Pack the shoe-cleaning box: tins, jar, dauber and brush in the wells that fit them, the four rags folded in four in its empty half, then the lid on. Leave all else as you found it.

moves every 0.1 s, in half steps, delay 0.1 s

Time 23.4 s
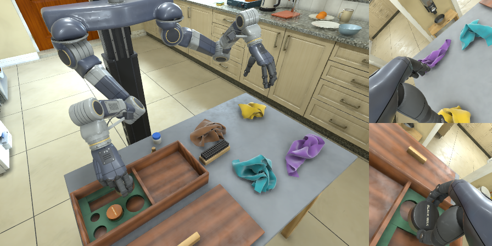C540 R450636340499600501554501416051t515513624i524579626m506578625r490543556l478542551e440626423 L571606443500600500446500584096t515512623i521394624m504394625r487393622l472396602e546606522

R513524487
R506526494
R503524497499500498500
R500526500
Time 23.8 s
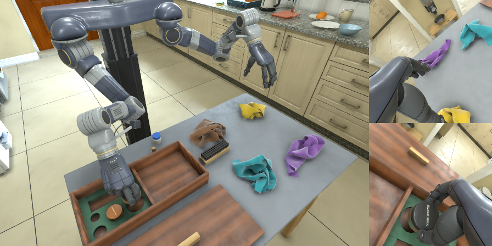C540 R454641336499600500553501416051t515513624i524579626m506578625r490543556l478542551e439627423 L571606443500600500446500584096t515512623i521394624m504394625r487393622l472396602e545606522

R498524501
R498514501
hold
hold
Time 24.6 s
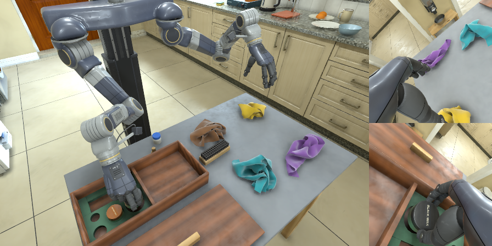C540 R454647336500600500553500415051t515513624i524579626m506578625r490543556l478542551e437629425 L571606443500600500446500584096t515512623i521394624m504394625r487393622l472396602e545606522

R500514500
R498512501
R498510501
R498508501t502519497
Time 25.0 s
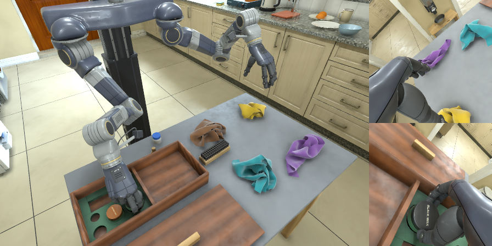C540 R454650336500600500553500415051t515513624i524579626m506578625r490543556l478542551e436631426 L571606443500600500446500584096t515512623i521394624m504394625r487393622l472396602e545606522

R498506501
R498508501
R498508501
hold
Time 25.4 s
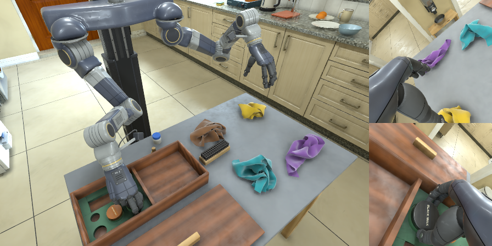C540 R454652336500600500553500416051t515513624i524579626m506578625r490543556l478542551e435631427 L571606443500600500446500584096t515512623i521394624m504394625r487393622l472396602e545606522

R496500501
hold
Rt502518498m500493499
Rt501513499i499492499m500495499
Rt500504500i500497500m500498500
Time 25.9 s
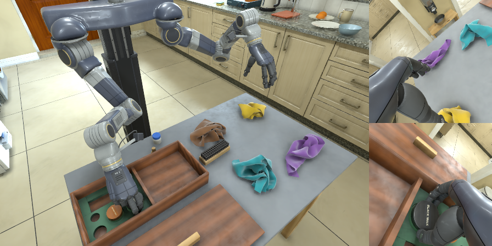C540 R454653336500600500553500416051t516513624i524579626m506578625r490543556l478542551e435632427 L571606443500600500446500584096t515512623i521394624m504394625r487393622l472396602e545606522

Rt500499500i500501500m500501500
Rt500498500i500502500m500502500
Rt500498500i500504500m500503500
Rt500496500i500504500m500504500
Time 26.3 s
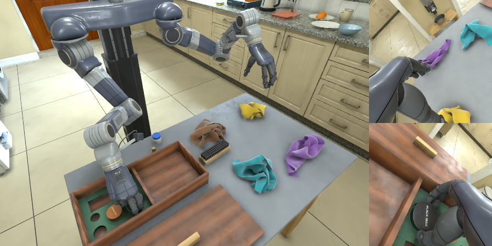C540 R454652336500600500553500416056t515510625i524582626m506580625r490543556l478542551e435632427 L571606443500600500446500584096t515512623i521394624m504394625r487393622l472396602e545606522

Rt500496500i500505500m500506500r500498504l500498504
Rr500499503l500499503
Rm500504500r500498506l501498506
Rm500504500r500500504l501500503
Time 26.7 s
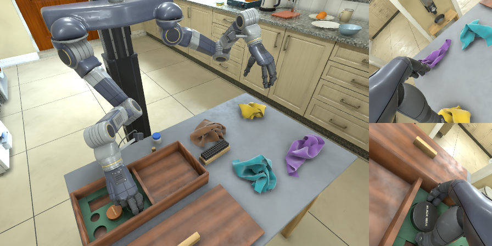C540 R454652336500600500553500415064t515506625i524586626m506584625r490541560l478540555e435632427 L571606443500600500446500584096t515512623i521394624m504394625r487393622l472396602e545606522

Rm500504500r500500504l500500503
Rt500501500m500504500r500500502l500500502
Rm500505500r500500502
Rr500500502
Rl500500501
R499496498r500499501
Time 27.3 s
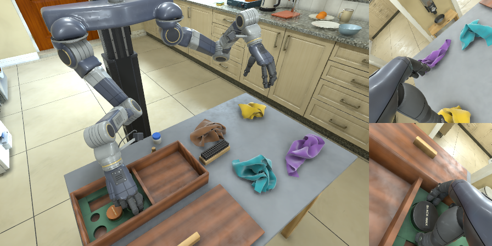C540 R454653336500600500553500415064t515507625i524586626m507585626r490541565l478540558e435632427 L571606443500600500446500584096t515512623i521394624m504394625r487393622l472396602e545606522

R499480498m499505499
R498464501l501499501
R498456501
R496456501m500502500e521480487
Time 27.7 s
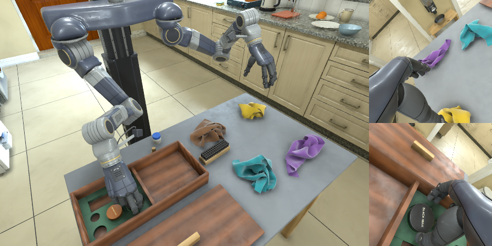C540 R454647336500600500553500416066t515507625i524586626m506590625r490540566l479539560e436630426 L571606443500600500446500584096t515512623i521394624m504394625r487393622l472396602e545606522

R496458501m501498501
R497460503m501497501
R496474501
hold
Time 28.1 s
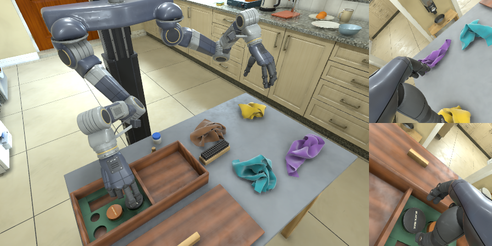C540 R454639336500600500554500416065t515507625i524586626m506588626r490540566l479539560e440626423 L571606443500600500446500584096t515512623i521394624m504394625r487393622l472396602e546606522

hold
hold
R503488533t500502500i500498500m500497500
R507476565t500504500i499499500l500500499
R508478580500496500500t500502500i500498500l500501500
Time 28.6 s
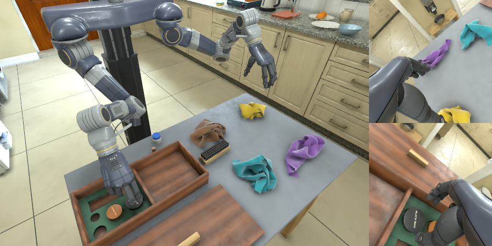C540 R454638339500600500553500415064t515507625i524586626m507587626r490540566l479539560e440627424 L571606443500600500446500584096t515512623i521394624m504394625r487393622l472396602e546606522

R509486583500494500500t500505500i500498500m500497500
R510494585500492500500t499500500i500499500m500500499l500500501
R510500587502492499500e483522556
R509500588502492499500m500501500
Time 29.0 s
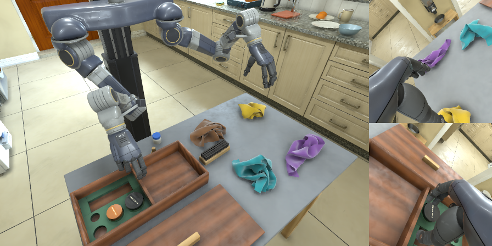C540 R457634360500600499557499418058t515511625i524584626m506584625r490540566l479539560e436634439 L571606443500600500446500584096t515512623i521394624m504394625r487393622l472396602e546606522

R509500588502492499500
R510500587503492501500t500499500l500500499
R510500587503492501500
R510500587502492499500
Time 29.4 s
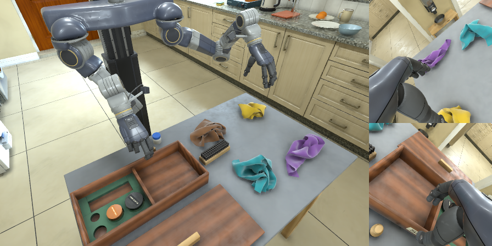C540 R460634377500600499561500421059t515510625i524584626m507584625r490540566l478539560e431638447 L571606443500600500446500584096t515512623i521394624m504394625r487393622l472396602e546606522

R510500587502492499500
R509502583500492500500
R507504576500494500500
R506508561502496499500
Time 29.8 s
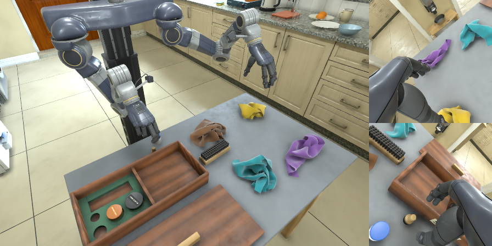C540 R463635398500600499566499425060t515509625i524584626m507584625r490540566l478539559e416644456 L571606443500600500446500584096t515512623i521394624m504394625r487393622l472396602e546606522

R505512551
R503518539
R501524529
R500530519
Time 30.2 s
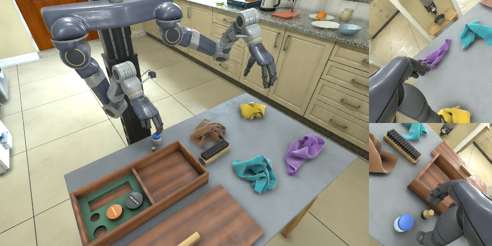C540 R464637407500600500567500426060t515509625i524584626m507584625r490540566l478539559e408646456 L571606443500600500446500584096t515512623i521394624m504394625r487393622l472396602e546606522

R498534511
R497522505
hold
hold
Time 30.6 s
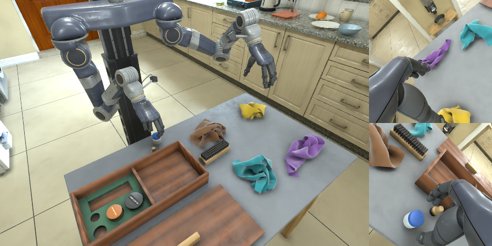C540 R464643410500600500567500426060t515509625i524584626m507584625r490540566l478539559e398648453 L571606443500600500446500584096t515512623i521394624m504394625r487393622l472396602e546606522

hold
R498512501
R498524501
R496526501
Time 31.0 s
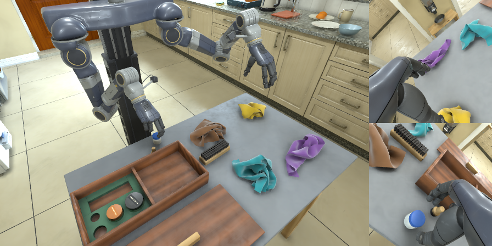C540 R464645410500600500567500426060t515509625i524584626m507584625r490540566l478539559e395648452 L571606443500600500446500584096t515512623i521394624m504394625r487393622l472396602e546606522

R499526503
R501526502
R499524503
R498514501500500500500
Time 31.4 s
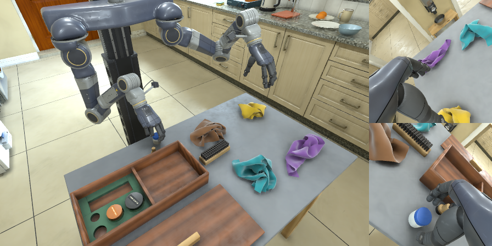C540 R464651411500600500567500426060t515509625i524584626m507584625r490540566l478539559e389649449 L571606443500600500446500584096t515512623i521394624m504394625r487393622l472396602e546606522

hold
R498500501
hold
Rt500503500i500497500m500496500
Rt500511500i500489500m500488500
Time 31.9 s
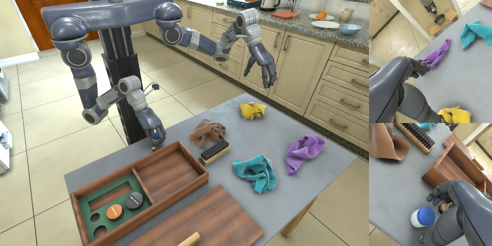C540 R465653411500600500567500426060t515510625i524584626m507584625r490540566l478539559e387649448 L571606443500600500446500584096t515512623i521394624m504394625r487393622l472396602e546606522

Rt500511500i500489500m500488500
Rt500511500i500487500m500488500
Rt500510500i500493500m500495500
Rt500503500i500494500m500495500
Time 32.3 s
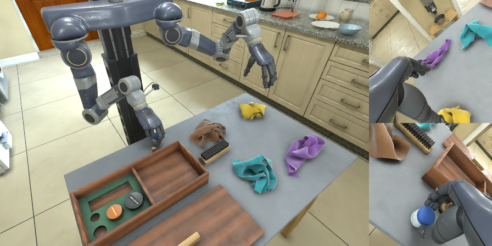C540 R465653411500600500567500426031t515523625i524569626m506569625r490540566l478539559e387649448 L571606443500600500446500584096t515512623i521394624m504394625r487393622l472396602e546606522

Rt500501499i500496499m500498499
Rt501506498i499493498m500496499r500500499l501500499
Rt502514497i499493498m500495498r500500497l501500497
Rt502515496i499493498m500495498
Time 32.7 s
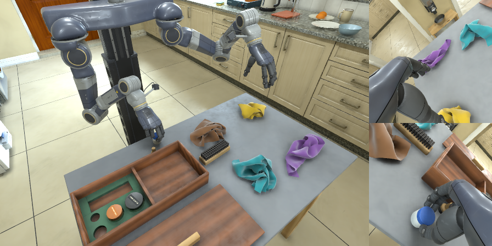C540 R465653411500600500567500426029t515523624i524567626m507566625r490540564l479539558e387649448 L571606443500600500446500584096t515512623i521394624m504394625r487393622l472396602e546606522

Rt502516496i499491498m499494498r500500497l501500497
Rr500500497
Rt501510498i499493498m500496499l500500498
Rr500500497l500500498
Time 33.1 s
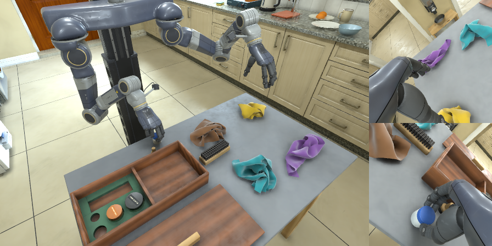C540 R465653411500600500567500426028t515524624i524568626m506566625r490540561l479539555e387649448 L571606443500600500446500584096t515512623i521394624m504394625r487393622l472396602e546606522

Rl500500498
R498496501r500501497l500501498
R498476501
R496456499
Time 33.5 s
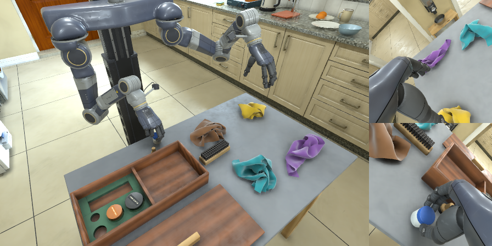C540 R465651411500600500567500426029t515523624i524568625m507566625r490540558l479540552e390649449 L571606443500600500446500584096t515512623i521394624m504394625r487393622l472396602e546606522

R494448496i499493499r499501499l500501499e569496536
R495448491e576490538
R492452484e578486531
R488456470r500502499l500501499
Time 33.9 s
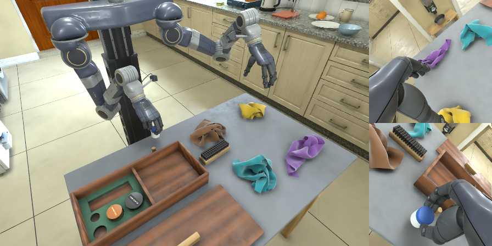C540 R464641409500600500567500426028t515524624i524568626m506566625r490541557l478541552e401648455 L571606443500600500446500584096t515512623i521394624m504394625r487393622l472396602e546606522

R484462459
R483466451
R477476438500492500500
R473486427500484500500t502512498i499491498m500496499
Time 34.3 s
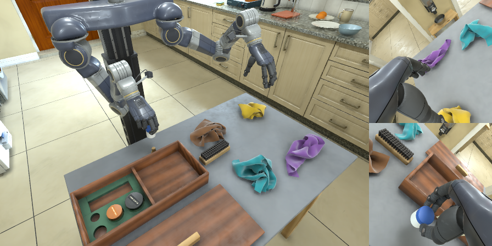C540 R461633399500600500568500427028t515524624i524568626m506566625r490543556l478542551e418643457 L571606443500600500446500584096t515512623i521394624m504394625r487393622l472396602e546606522

R471494419498480501500t502511498i499492498
R469498413497480499500t502512498i498491498
R468500412499480498500t502514497m499495498
R468500412500480500500e540466425
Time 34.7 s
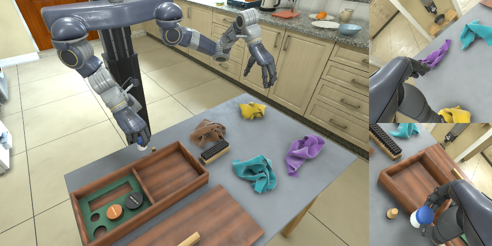C540 R454632378500600501579500439028t515524624i524568626m506565625r490543556l478542551e433636442 L571606443500600500446500584096t515512623i521394624m504394625r487393622l472396602e546606522

R468498412498480501500i499490497m500495498e530464420
R468498412497482499500e518466416
R466500412498482501500e507466415
R466498412498480501500
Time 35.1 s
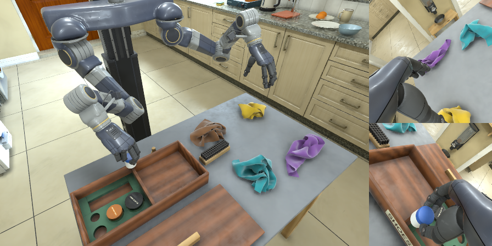C540 R448632360500600501587500450028t515524624i524567626m506565625r490543556l478542551e437630428 L571606443500600500446500584096t515512623i521394624m504394625r487393622l472396602e545606522

R468498412499480498500
R469500413499482498500
R469500413498482501500
R469498413498480501500
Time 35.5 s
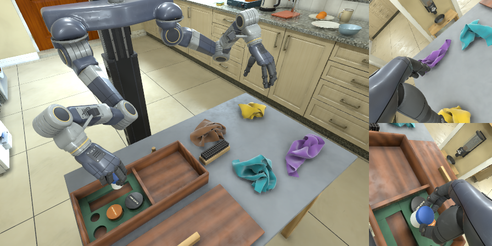C540 R442632340500600501593500464028t515524624i524567626m506565625r490543556l478542551e435622409 L571606443500600500446500584096t515512623i521394624m504394625r487393622l472396602e545606522

R468500418497480499500
R473502425497484499500
R477508438497490499500
R481512449
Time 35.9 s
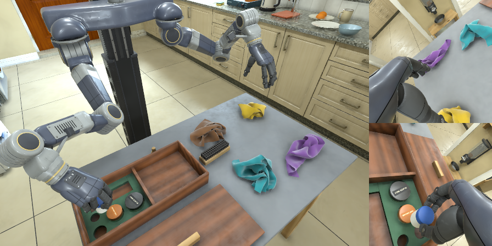C540 R436632322500600500597500478028t515524624i524567626m506565625r490543556l478542551e427612392 L571606443500600500446500584096t515512623i521394624m504394625r487393622l472396602e545606522

R485516463
R489518472
R494522481t501512497i498492498m500497499
R495524491t501510498i499493498m500498499e498496494
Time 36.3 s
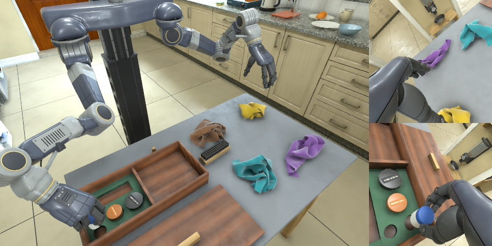C540 R433637314500600500598500478028t515524624i524567626m506565625r490543556l478542551e421608387 L571606443500600500446500584096t515512623i521394624m504394625r487393622l472396602e545606522

R497524497e501502502
R498522501500500500500
R499514503
hold
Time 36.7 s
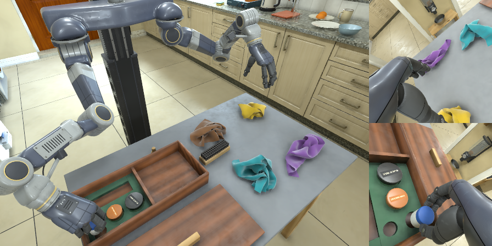C540 R433642313500600500598500478028t515523624i524567625m506565625r490543556l478542551e420609387 L571606443500600500446500584096t515512623i521394624m504394625r487393622l472396602e545606522

R499500503
hold
hold
hold
R498504501
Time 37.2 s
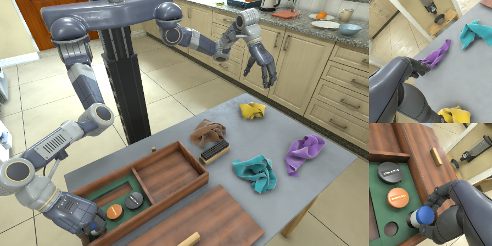C540 R433642313500600500598500478028t515523624i524567625m506565625r490543556l478542551e420609387 L571606443500600500446500584096t515512623i521394624m504394625r487393622l472396602e545606522

R500512500
R501516502
R499516503
R498512501
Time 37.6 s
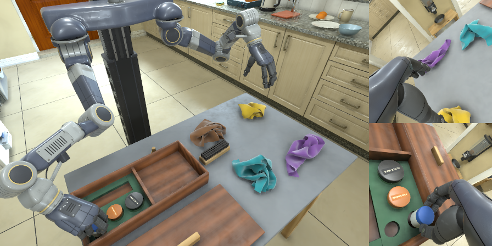C540 R433645313500600500598500478028t515523624i524567625m506565625r490543556l478542551e420610387 L571606443500600500446500584096t515512623i521394624m504394625r487393622l472396602e545606522

R498510501
R498508501
R499510503t502511498i498492498
R499514503t502513497m500497499
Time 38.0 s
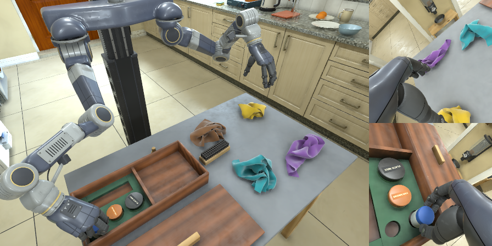C540 R433647313501600500598499478028t515523624i524567625m507565624r490543556l478542551e420611388 L571606443500600500446500584096t515512623i521394624m504394625r487393622l472396602e545606522

R498518501t502514497i498491498m500496499
Rt502515497
hold
hold
R497506503
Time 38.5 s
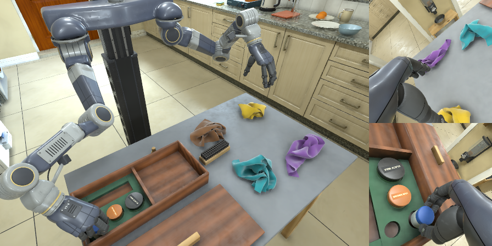C540 R433647313502600498598498478028t515523624i523567626m507564624r490543556l478542551e420611388 L571606444500600500446500584096t515512623i521394624m504394625r487393622l472396602e545606522

R497496505
R497496505
hold
R497500505
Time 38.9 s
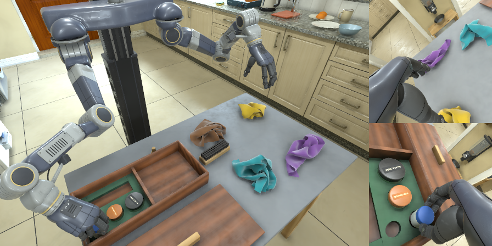C540 R433647313501600500598499478028t516524624i523568626m507565624r490543556l478542551e420611388 L571606443500600500446500584096t515512623i521394624m504394625r487393622l472396602e545606522

R499502504
R499504503
R498506501
hold
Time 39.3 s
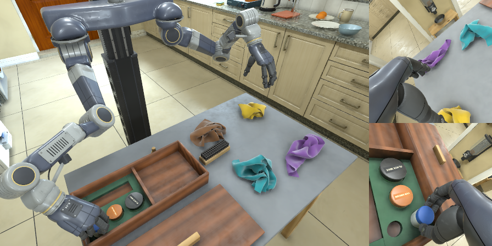C540 R433647314500600500598500478028t516524624i523568626m507565624r490543556l478542551e420612388 L571606443500600500446500584096t515512623i521394624m504394625r487393622l472396602e545606522

hold
R499500498
R499496498t500515497
hold
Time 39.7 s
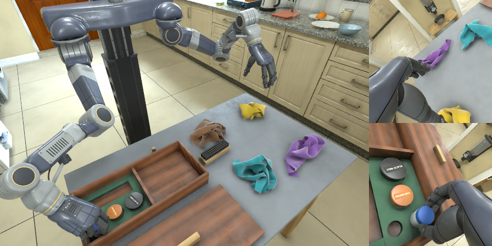C540 R433647314500600500598500478028t516523624i523568626m507565624r490543556l478542551e420612388 L571606443500600500446500584096t515512623i521394624m504394625r487393622l472396602e545606522

R501498497
R499500498
R499502498
R499506498
hold
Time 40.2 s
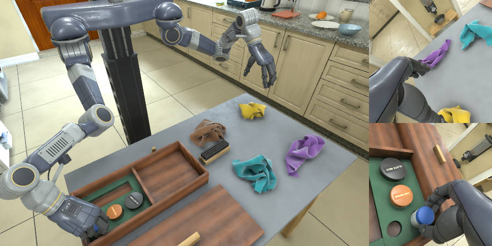C540 R433647314500600500598500479028t515523625i523567626m507564624r490543556l478542551e420611388 L571606443500600500446500584096t515512623i521394624m504394625r487393622l472396602e545606522

R499506498
hold
hold
R499504498501490502500
R499500498501478502500
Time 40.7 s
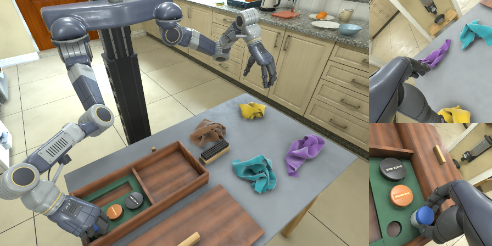C540 R433647314501600500598499479028t515523625i523567626m507564624r490543556l478542551e420612388 L571606443500600500446500584096t515512623i521394624m504394625r487393622l472396602e545606522

R500500500501474502500
R501502502501474502500
R499502503500476500500
R498500501500478500500
